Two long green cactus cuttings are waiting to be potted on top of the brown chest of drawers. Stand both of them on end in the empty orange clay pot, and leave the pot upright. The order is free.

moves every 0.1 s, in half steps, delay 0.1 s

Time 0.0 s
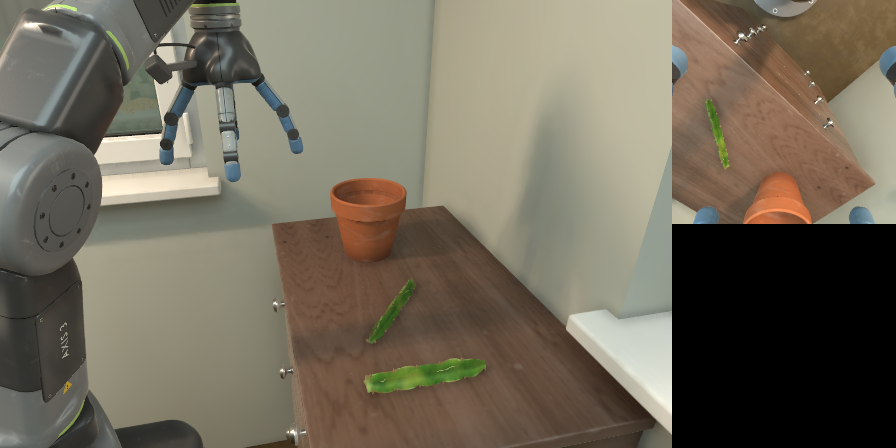C527 R463549402500600500481500598150t500414647i586500647m500586647r414500647e439534327

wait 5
R498500501500500497500
Re490498498
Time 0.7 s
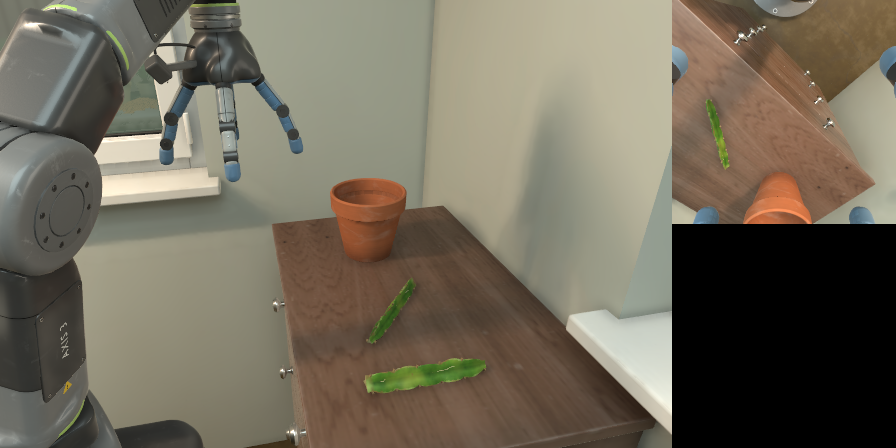C527 R463549402501600500481500598150t500414647i586500647m500586647r414500647e439534327

R498500501502500496500
R498500501502500496500
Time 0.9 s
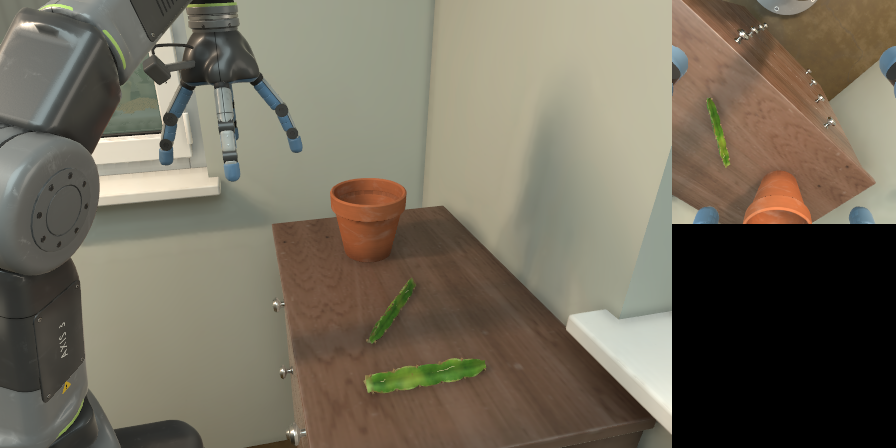C527 R463549402502600501481500598150t500414647i586500647m500586647r414500647e438533327

R497500500500500494500e487498498
R498500501e483496502
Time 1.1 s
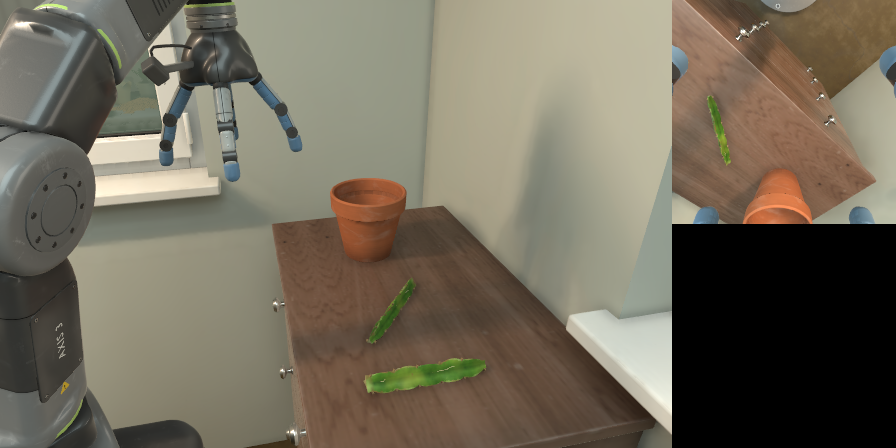C527 R463549402503600501481499598150t500414647i586500647m500586647r414500647e437533326

R497500503500502494500e480496501
R498502504500500494500e484498500
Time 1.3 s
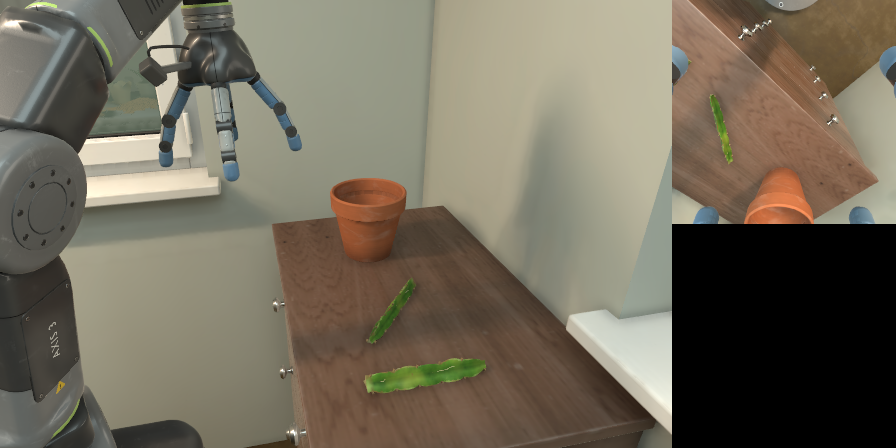C527 R463549402505600501481500598150t500414647i586500647m500586647r414500647e436533326

R495502504499500493500e484498500
R498504504499500493500e484498500
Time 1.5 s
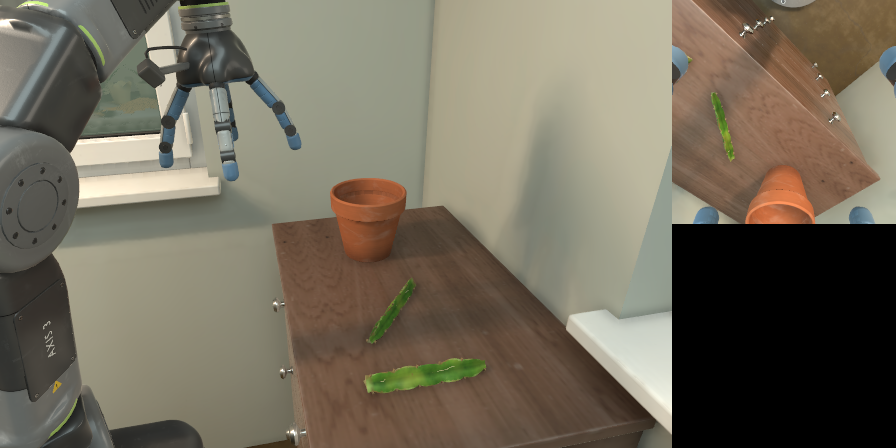C527 R462550403508600501481501598150t500414647i586500647m500586647r414500647e434533326

R498504507499500493500e483496502
R498506507501500492500e480496501
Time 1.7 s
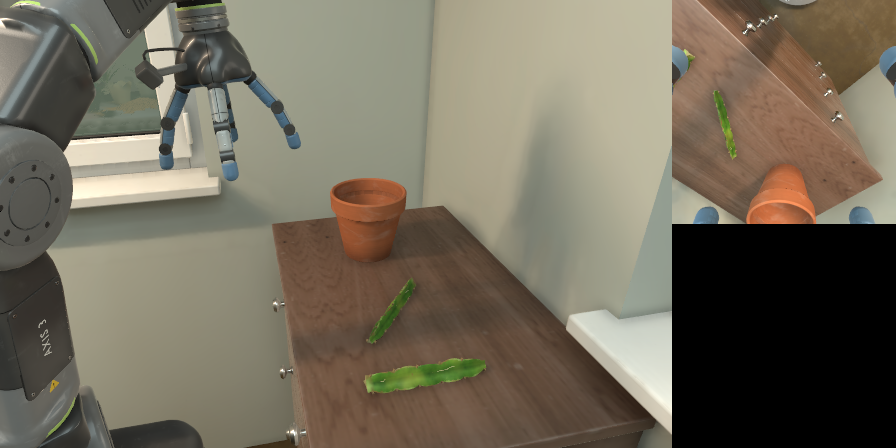C527 R462550403509600501481501598150t500414647i586500647m500586647r414500647e433532327

R499508508499500493500e480496504
R499508508498502491500e480496504
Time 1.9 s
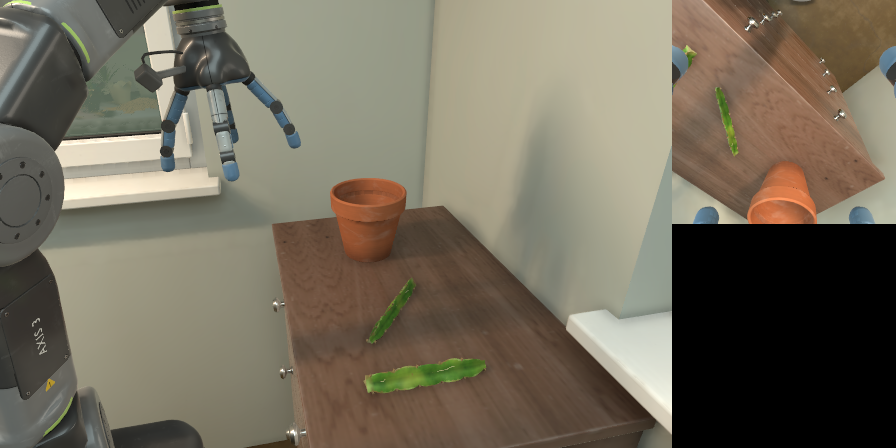C527 R462551404512599501481502598150t500414647i586500647m500586647r414500647e431532327

R501510510498500491500e480496507
R499512511498500491500e480498507
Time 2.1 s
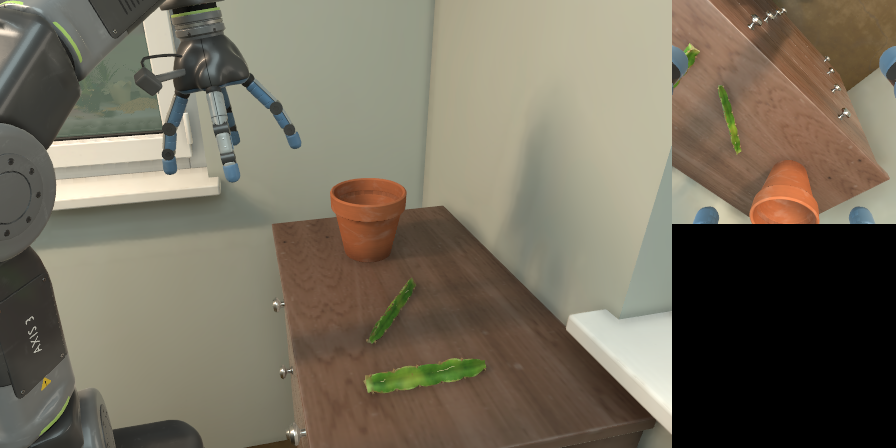C527 R462552405515599500482503598150t500414647i586500647m500586647r414500647e429532328

R504516510498500491500e481498509
R505518515496500493500e481498511
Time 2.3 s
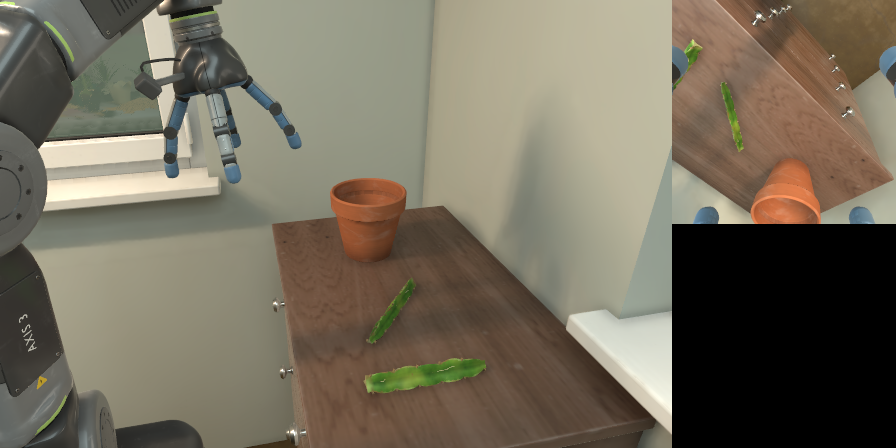C527 R462553406517599499482504598150t500414647i586500647m500586647r414500647e427532328

R507520515495500491500e481498514
R507522515495500491500e482498516
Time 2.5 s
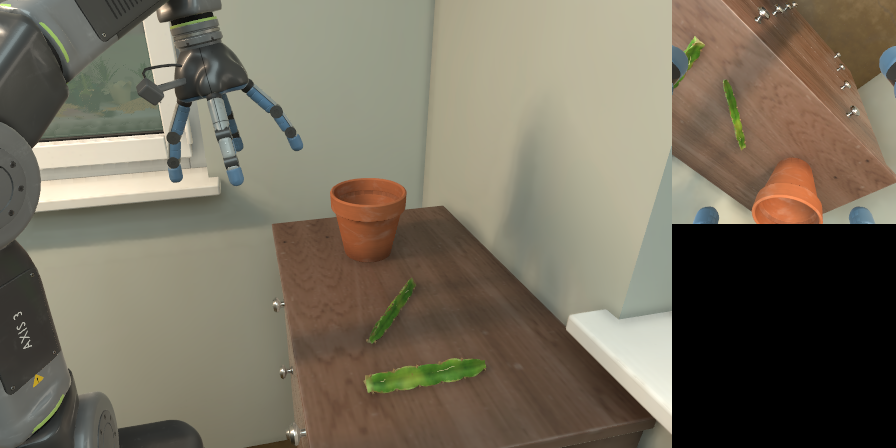C527 R463555407520598498482506598150t500414647i586500647m500586647r414500647e425531329

R509524516495500491500e485498516
R512528516493500492500e486498517
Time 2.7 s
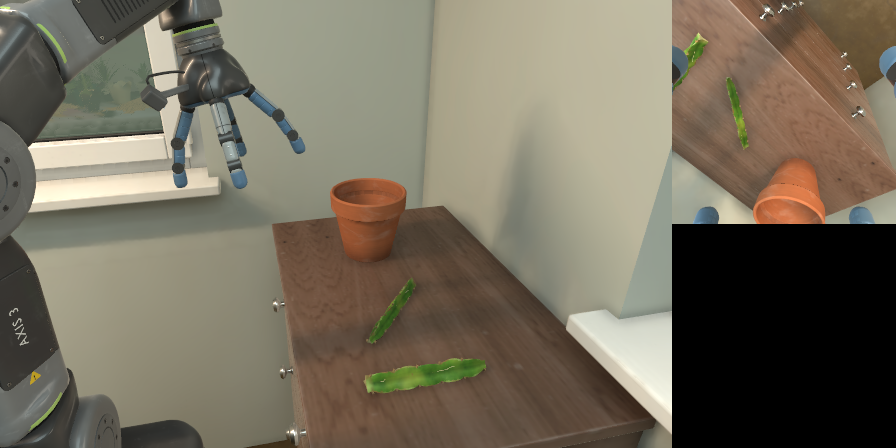C527 R464557408523597496482508598150t500414647i586500647m500586647r414500647e424531331

R513530518492498494500e489498520
R516534515493498495500e489500520
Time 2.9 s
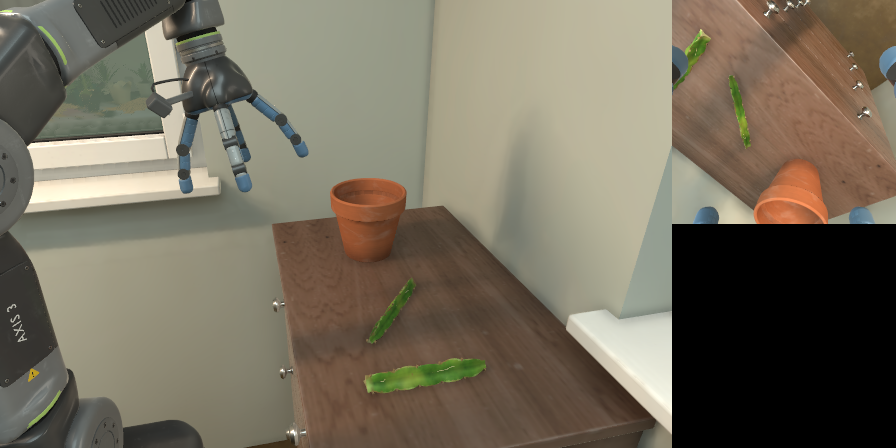C527 R465559410525597494482511598150t500414647i586500647m500586647r414500647e423531333

R517536517493500495500e491500521
R520540514492500497500e493500522
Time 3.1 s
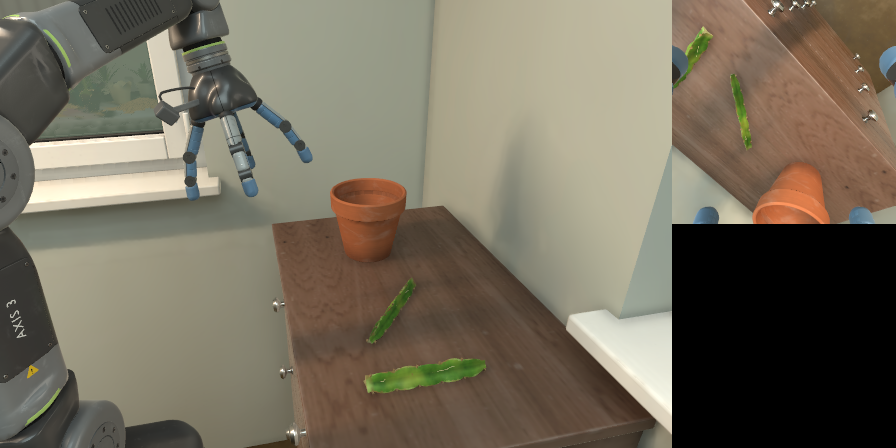C527 R467564412526596491482514597150t500414647i586500647m500586647r414500647e422531335

R522542516492498497500e497500524
R525544513493498498500e498500523
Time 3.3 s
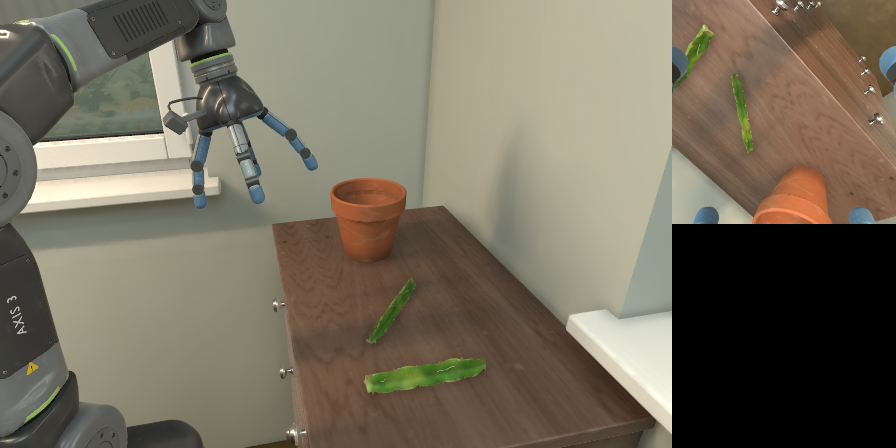C527 R469566413527596489482516597150t500414647i586500647m500586647r414500647e421531337

R526546512492498499500
R529550509492500499500
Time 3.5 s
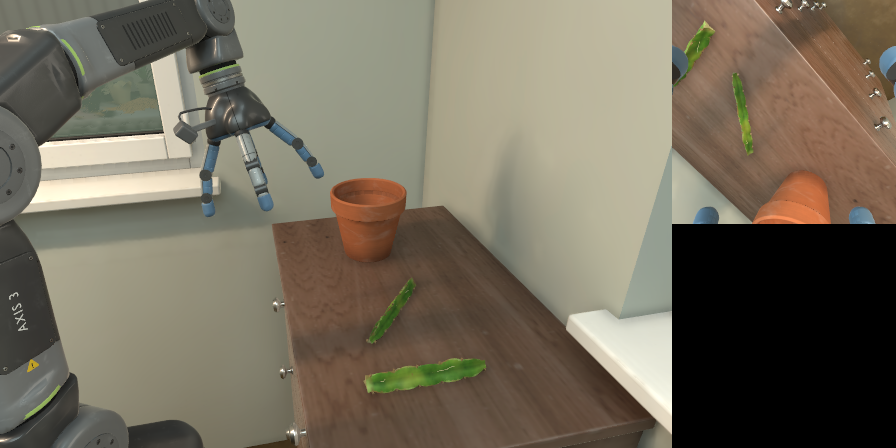C527 R471571414527595487481519596150t500414647i586500647m500586647r414500647e421531339

R531550508492498499500
R531554505491498502500
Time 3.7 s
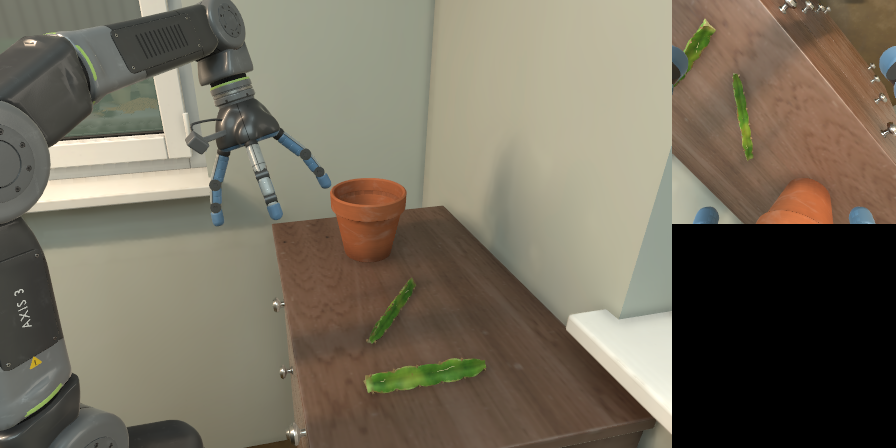C527 R475577415527595483481522596150t500414647i586500647m500586647r414500647e422531341

R532554504493498504500
R533556501494498505500
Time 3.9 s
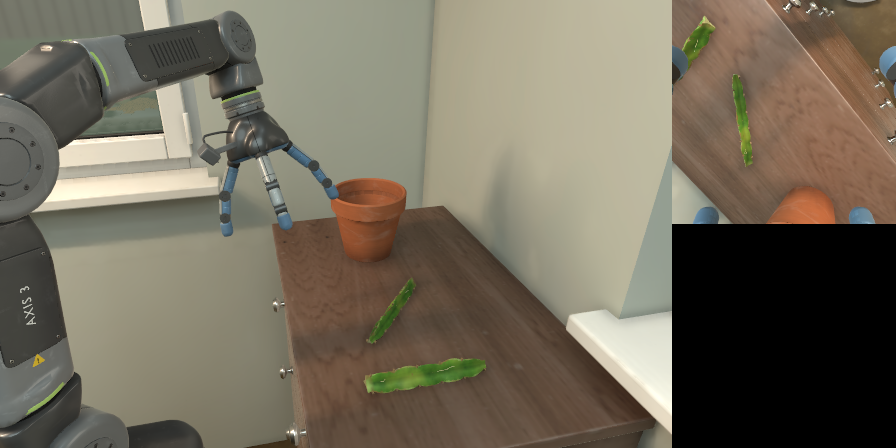C527 R478582415526595481480524595150t500414647i586500647m500586647r414500647e423532343

R533554501494498505500e519504516
R533556498494498505500e525504513
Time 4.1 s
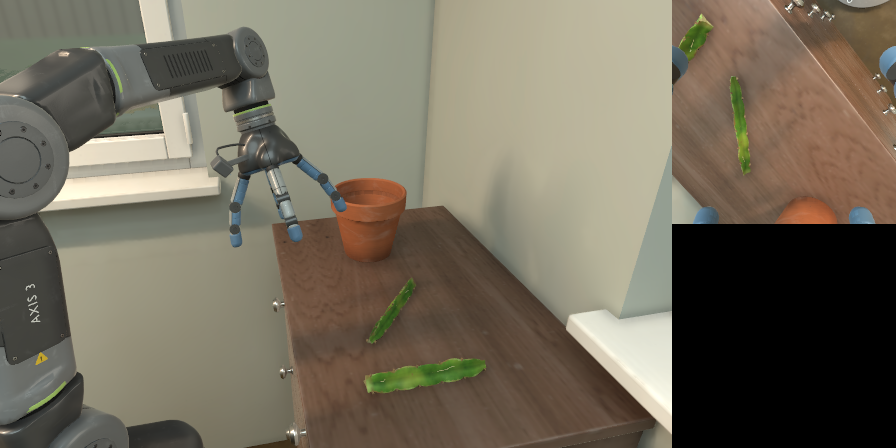C527 R480585415525595480479525594150t500414647i586500647m500586647r414500647e424532345

R536558496495498507500e530504511
R540566492495498510500e535504510
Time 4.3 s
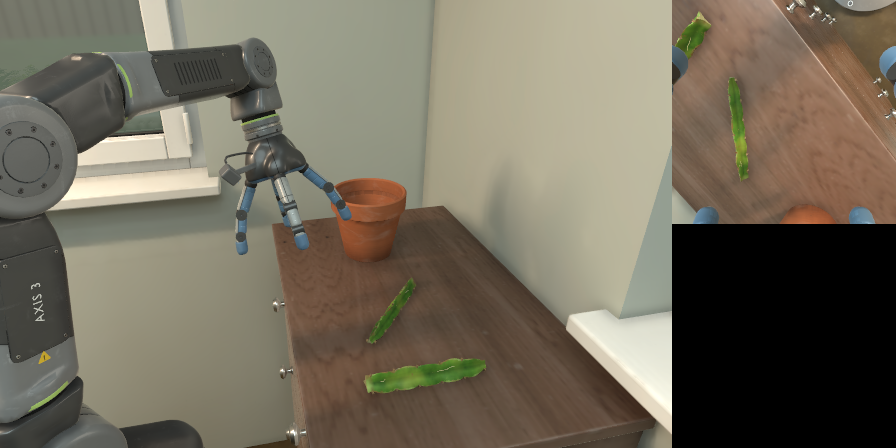C527 R483590415523595479478527594150t500414647i586500647m500586647r414500647e426532346

R541568489496498511500e536506506
R536562487499498511500e534504502
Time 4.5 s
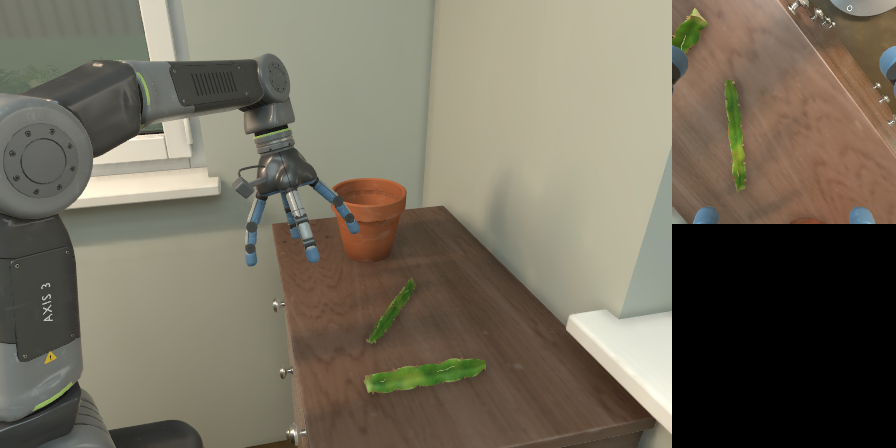C527 R486597413520595477476527593150t500414647i586500647m500586647r414500647e430533347

R529550488502498509500e529504496
R527548485502500509500e529504494
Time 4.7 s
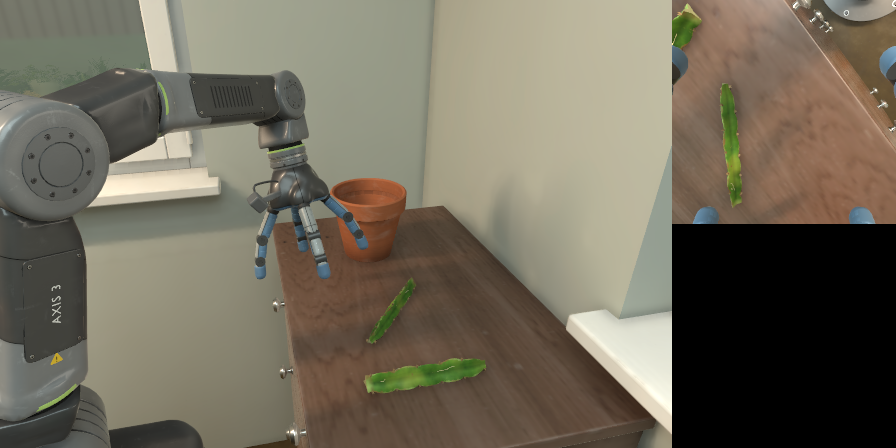C527 R488600413518596478475526593150t500414647i586500647m500586647r414500647e433533347

R527546485502500509500e529504491
R525544483504498510500e529504488
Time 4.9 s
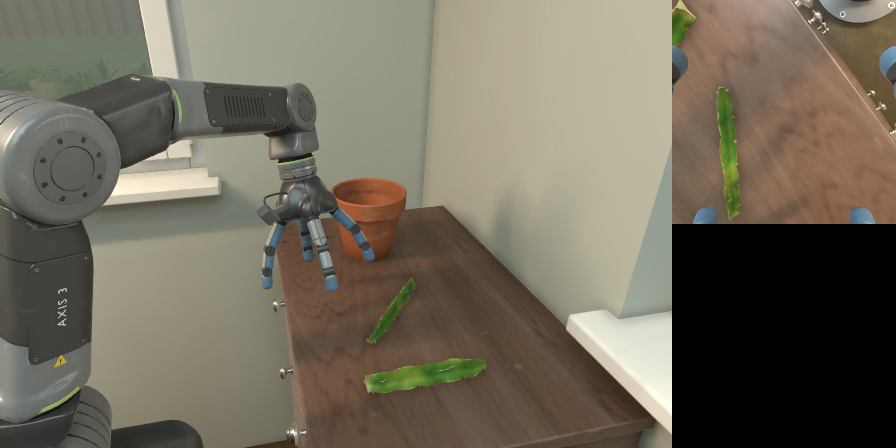C527 R491606411514597479474524593150t500414647i586500647m500586647r414500647e435533346

R523540483505498509500e529504485
R521536482507498508500e527504479
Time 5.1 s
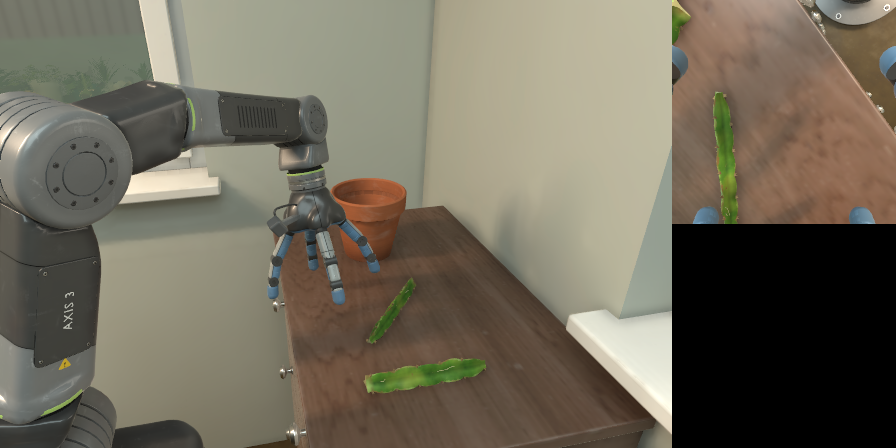C527 R493609410512597480473523594150t500414647i586500647m500586647r414500647e438534345

R520532483508498509500e526504478
R520528483509498508500e524504476
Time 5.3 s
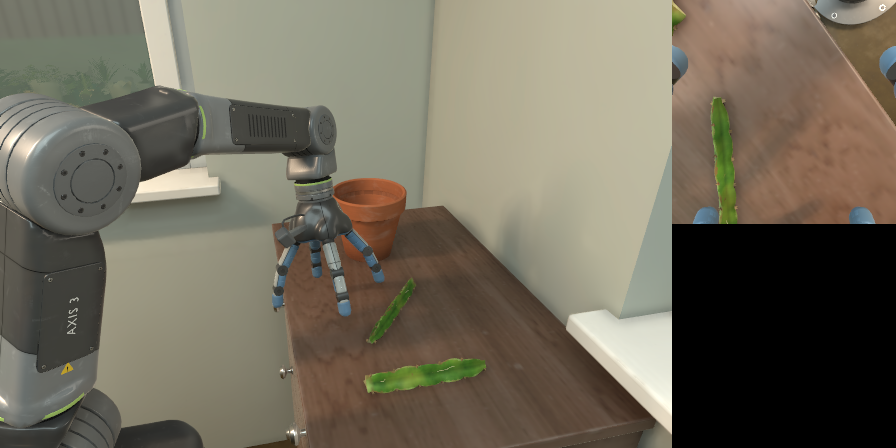C527 R495612408510598482472520594150t500414647i586500647m500586647r414500647e441534343

R518526484509500508500e523504475
R517522483511500506500e521504472
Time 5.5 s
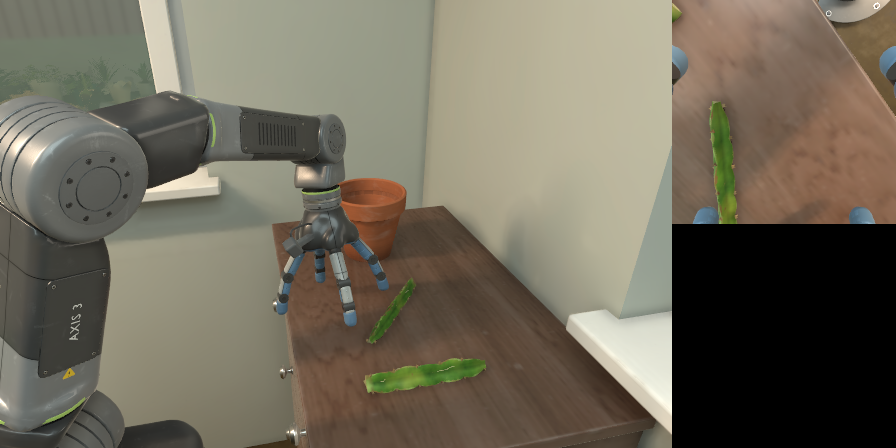C527 R496614407508599485471516594150t500414647i586500647m500586647r414500647e443535341

R515518484511500506500e519504470
R515514484511500504500e517504467
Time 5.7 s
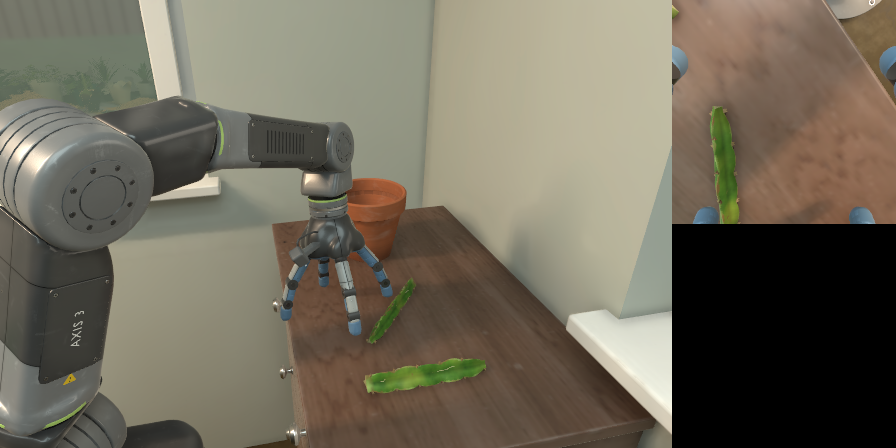C527 R498616405505599490471511595150t500414647i586500647m500586647r414500647e445535338

R514510485511500504500e514504467
R513508484511500504500e512504465
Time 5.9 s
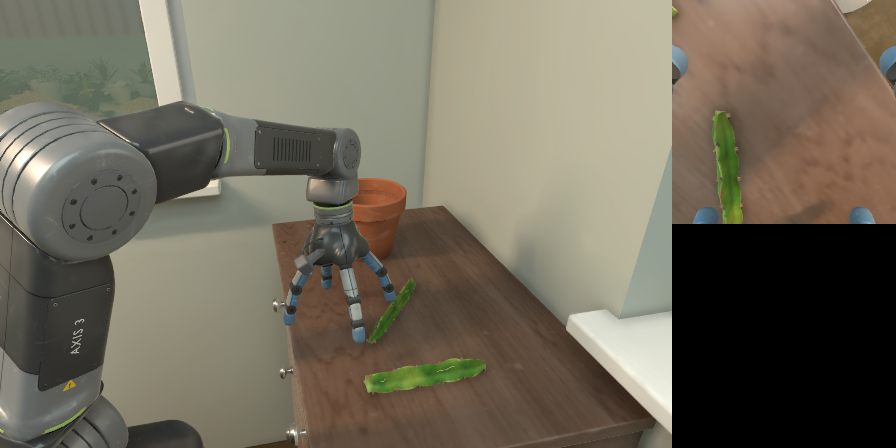C527 R499617404504600493471508595150t500414647i586500647m500586647r414500647e446535335

R513504484513498502500e510504465
R514502485513498502500e507504465
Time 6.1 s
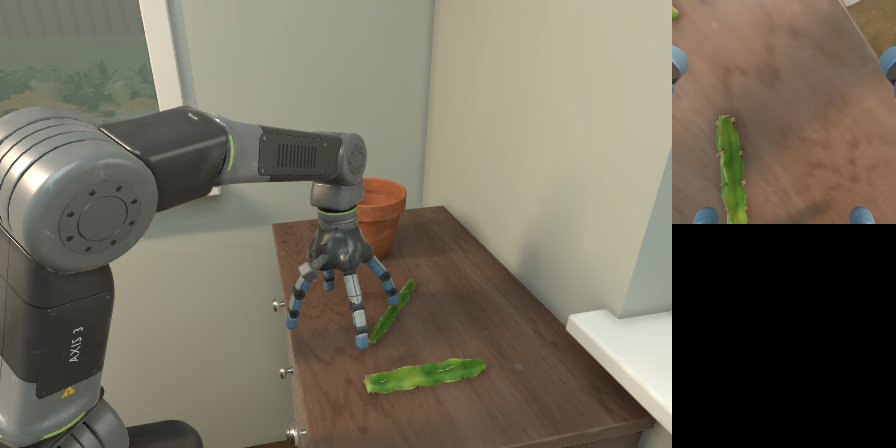C527 R500618403503600497470504595150t500414647i586500647m500586647r414500647e447536332

R514498485513500500500e504504465
R512496487513500500500e501504465
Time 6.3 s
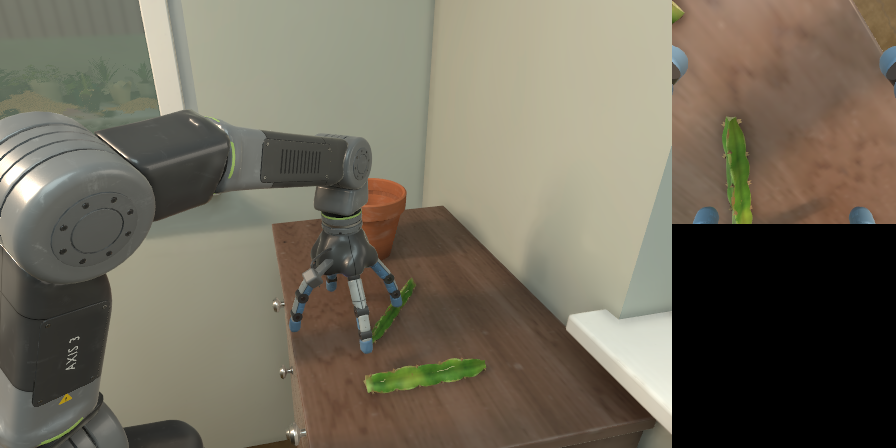C527 R501618402503600500470501595150t500414647i586500647m500586647r414500647e448536329

R509494487513500500500e498504464
R509494487513500500500e498504467
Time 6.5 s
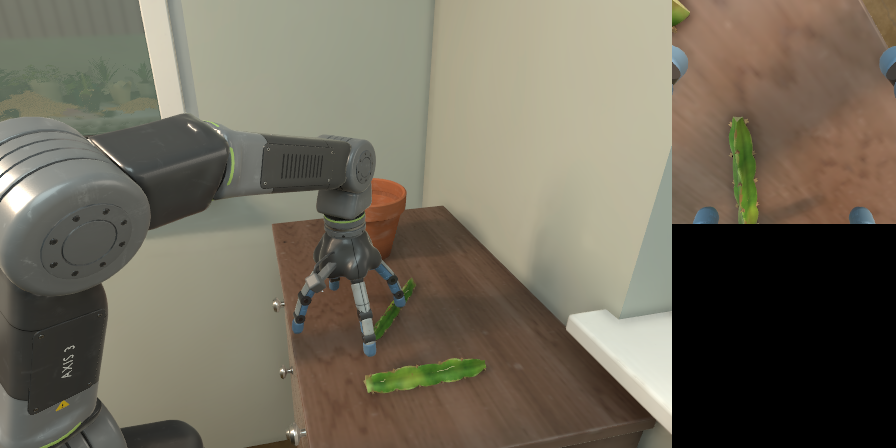C527 R502617400503600505470496595150t500414647i586500647m500586647r414500647e447536325

R509492487511502498500e495504467
R509488487510502496500e494504468
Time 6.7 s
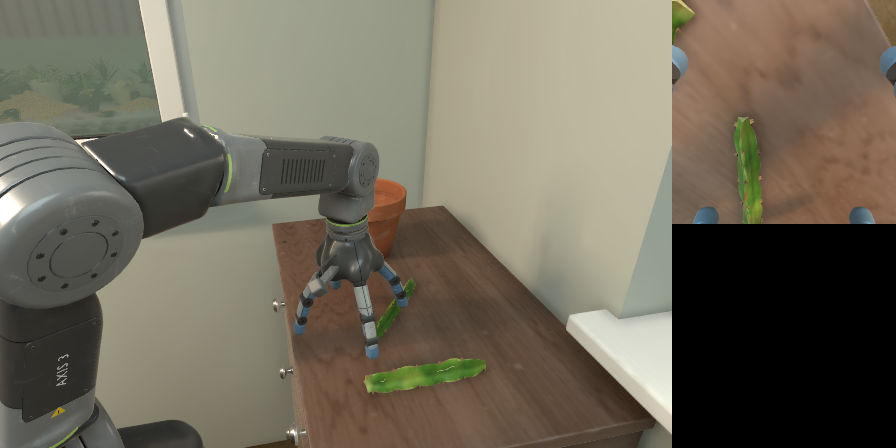C527 R503616399504600508470494595150t500414647i586500647m500586647r414500647e447537322

R508488488510500496500
R508488488510500496500
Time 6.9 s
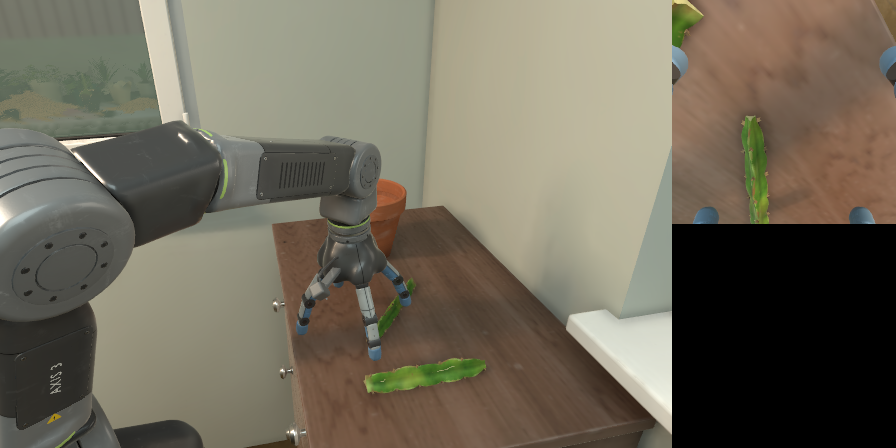C527 R504615398505599511471491595150t500414647i586500647m500586647r414500647e446537319

R508488488510500496500
R509486489509500495500
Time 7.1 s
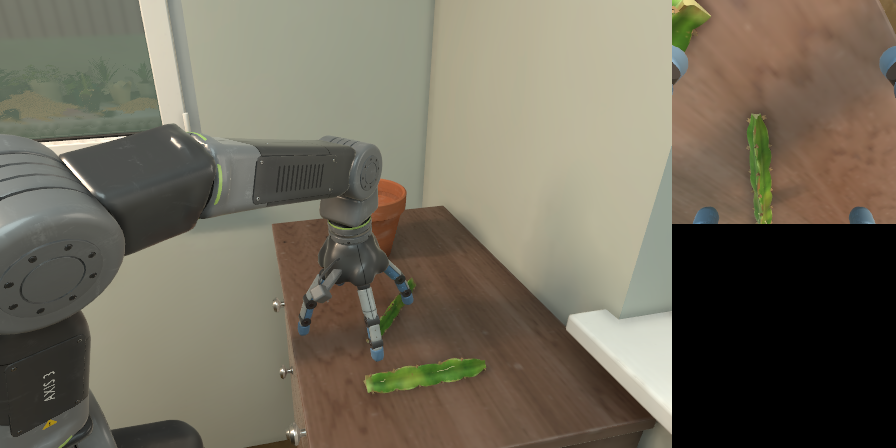C527 R505614397507599515470487595150t500414647i586500647m500586647r414500647e446537317

R508486491507500496500
R505486490507502496500
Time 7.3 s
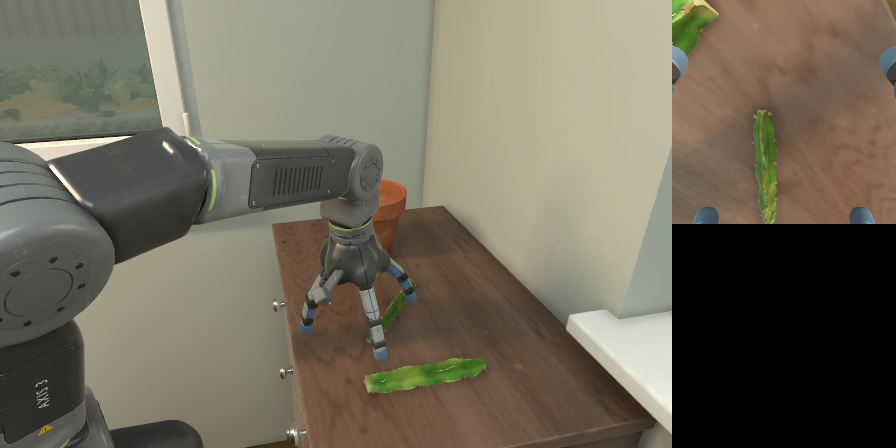C527 R506613397508598517470486594150t500414647i586500647m500586647r414500647e445538314

R505488490507502496500e487500482
R505488490506500495500e487500485
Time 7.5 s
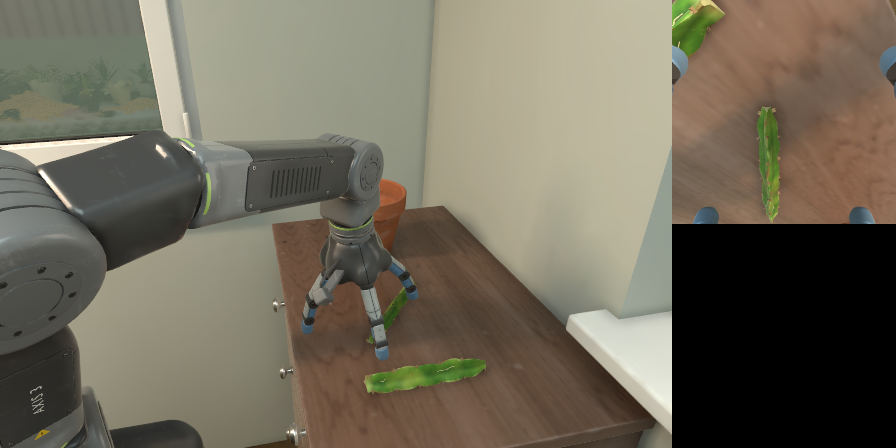C527 R506611395510598520471484594150t500414647i586500647m500586647r414500647e444538312

R506490492505500496500e487500488
R505490493505500496500e491502487
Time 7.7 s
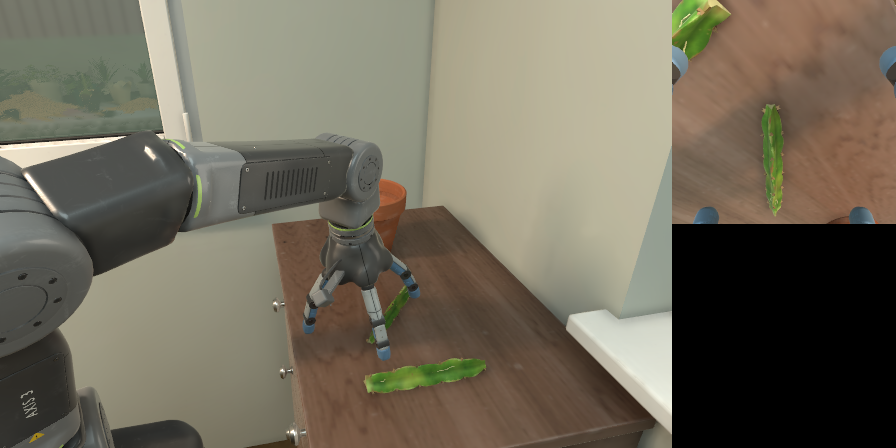C527 R507610395511597521470483594150t500414647i586500647m500586647r414500647e443538311

R503490495e492502488
R503492495503500497500e492502488
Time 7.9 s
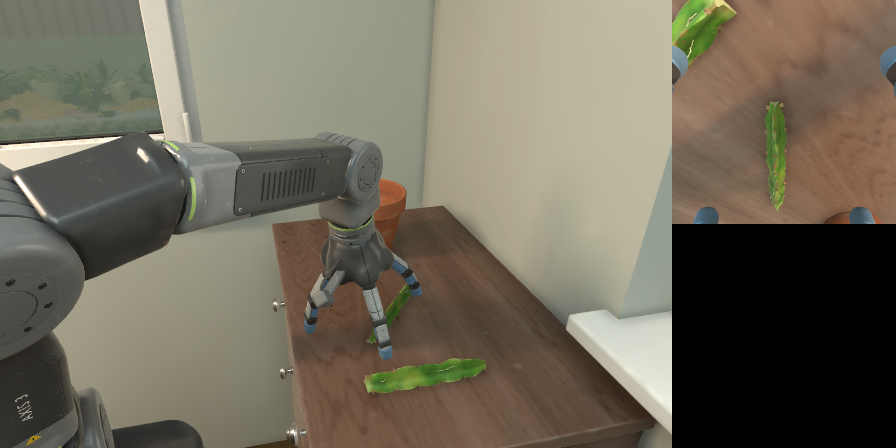C527 R507609394512597522470482594150t500414647i586500647m500586647r414500647e442538310

R503494495503500497500e492500491
R502496496
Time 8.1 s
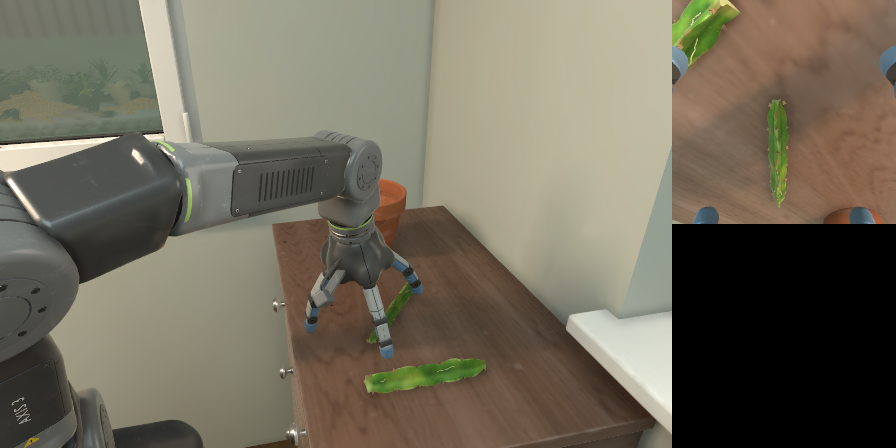C527 R507609394512596523470481594150t500414647i586500647m500586647r414500647e442538309

R500496497502500499500
hold
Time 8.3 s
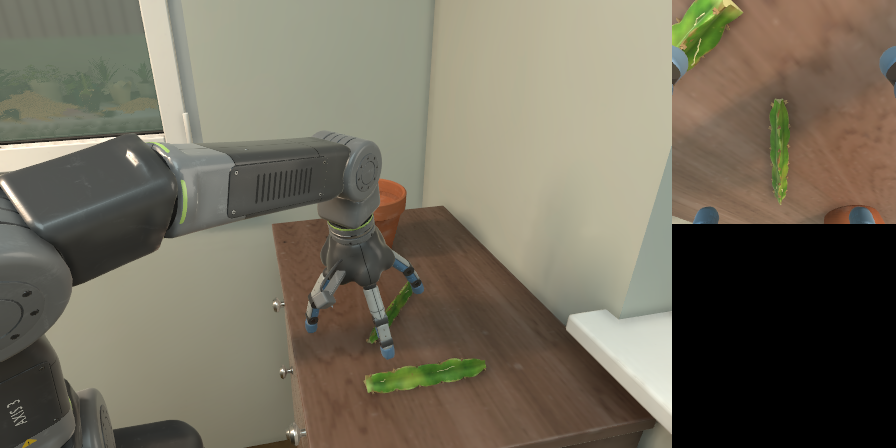C527 R507608394513596524470481593150t500414647i586500647m500586647r414500647e441538309

hold
hold
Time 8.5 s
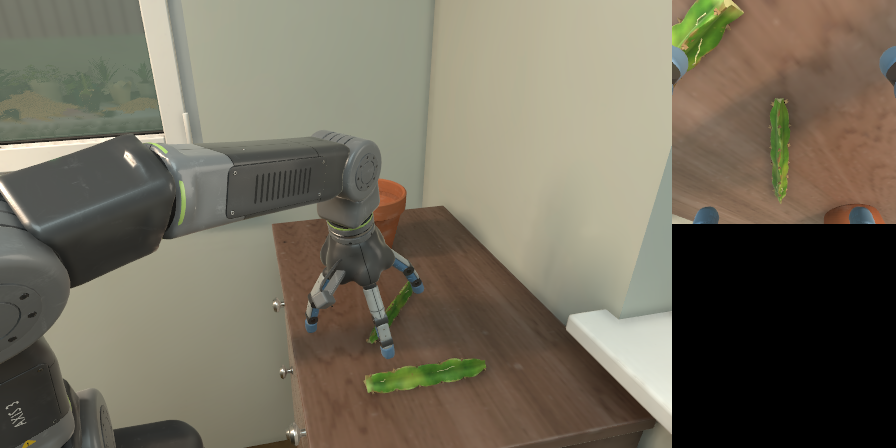C527 R507608394513596524470481593150t500414647i586500647m500586647r414500647e441538309

R503502503t500504500i496500500m500496500r504500500
R504504505t500509500i491500500m500491500r509500500e513504497
R508508509t500512500i488500500m500489500r511500500e520508496
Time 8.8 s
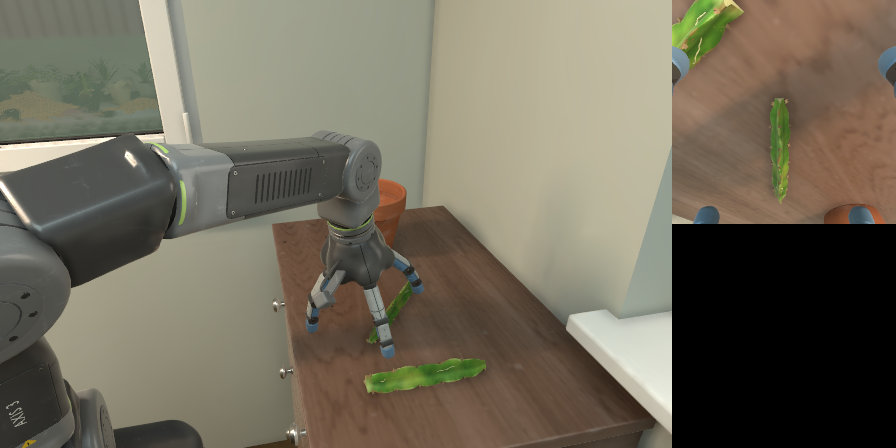C527 R508609394513596524470481593143t500421647i579500647m500579647r421500647e442538309

R510512512t500510500i489500500m500489500r511500500e524508498
R513514515t500507500i489500500m500489500r511500500e524506503
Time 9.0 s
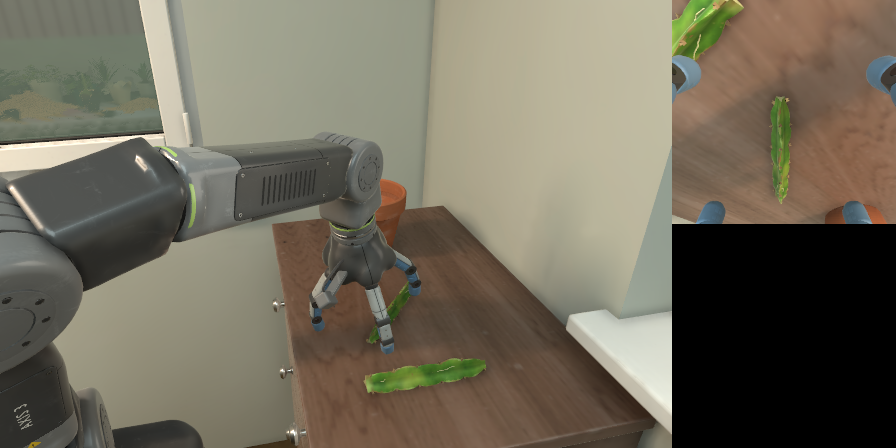C527 R509610395513596524470481593129t500427647i572500647m500573647r427500647e444539309

R513516515t500505500i489500500m500489500r511500500e524508503
R512516514t500505500i489500500m500489500r511500500e524508503
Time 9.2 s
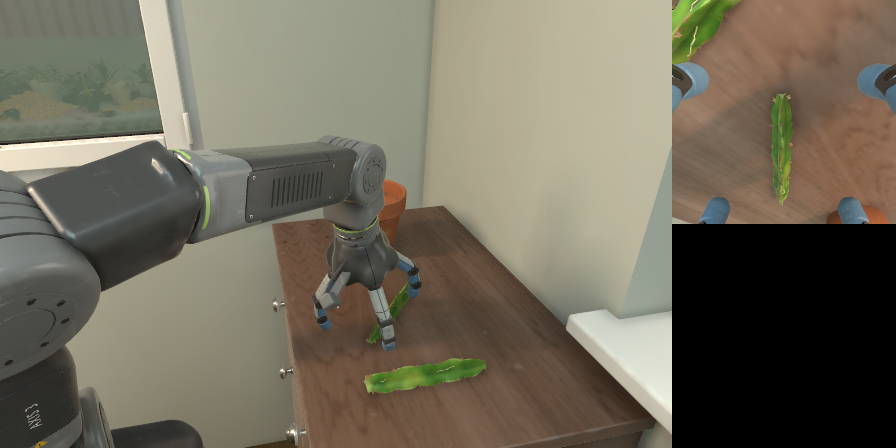C527 R510611397513596524470481593119t500430647i566500647m500566647r434500647e447540309

R512516514t500506500i489500500m500489500r511500500e525510502
R510514512t500507500i489500500m500489500r511500500e524510500
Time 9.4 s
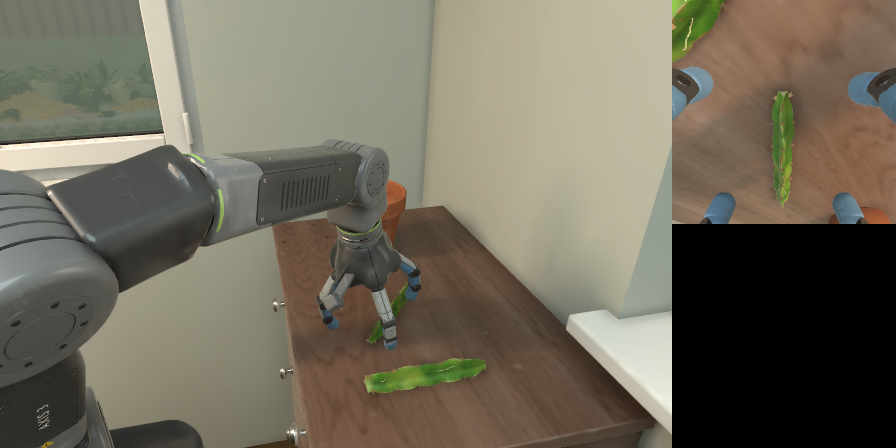C527 R511613398513596524470481593110t500434647i559500647m500560647r440500647e449541309

R509514513t500508500i489500500m500489500r511500500e524510500
R508516512t500509500i489500500m500489500r511500500e524512498
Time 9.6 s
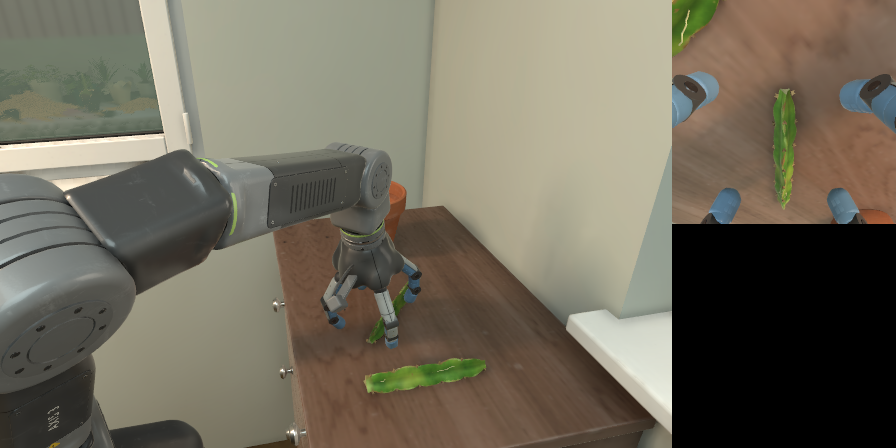C527 R512614399513596524470481593098t500439647i553500647m500553647r447500647e451542310

R509518511t500509500i488500500m500488500r512500500e524512498
R508518509t500509500i488500500m500488500r512500500e523514496
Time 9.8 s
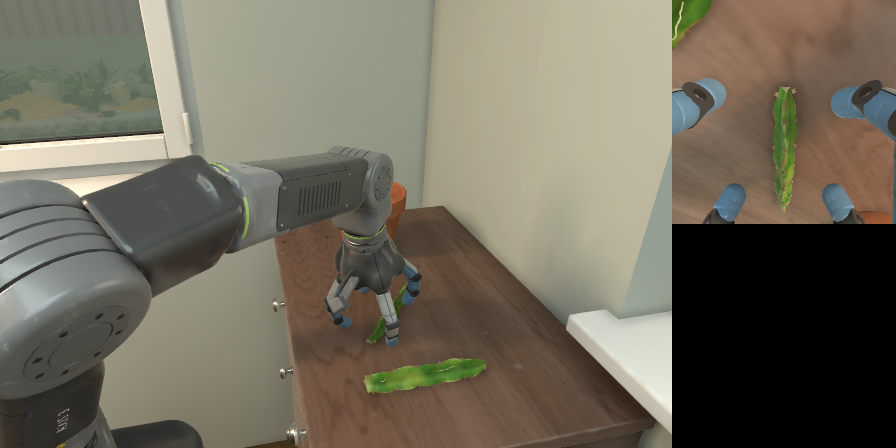C527 R512615400513596524470481593089t500443647i548500647m500548647r452500647e454543310

R507518508t500508500i487500500m500487500r513500500e522514495
R504518505t500511500i487500500m500487500r513500500e520514493
